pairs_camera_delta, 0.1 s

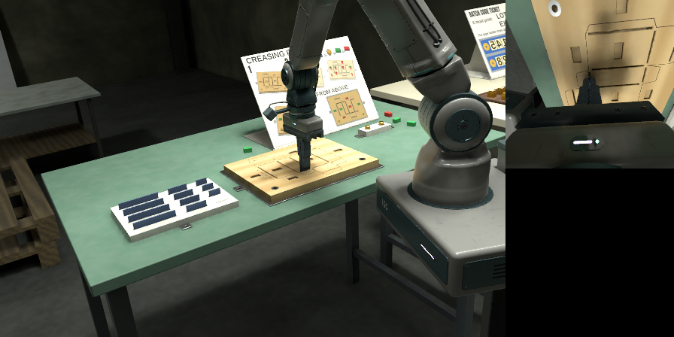R 132 -18 1247, 10 92 38, -49 -28 82, 1. Base. Camera 517, -10 -92 -38

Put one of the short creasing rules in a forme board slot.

position x=+1 y=+8 z=+3 rotation rx=+0.0 ry=+0.1 rz=+0.0 grip=-1 | base forward=+0 left=+0 turn_left=+0.0
